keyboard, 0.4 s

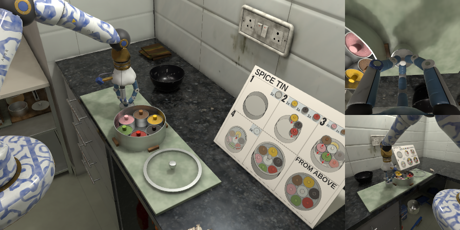R -175 697 997, 1 100 0, 5 0 100, 12, tips 0 -13 147, 13 7 147, -12 7 148. Base. Camera 766, 0 61 79, 100 0 0

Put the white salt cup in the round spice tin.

> r8 x12 thumb 0 12 -6 index -11 -6 -8 middle 14 -8 -9
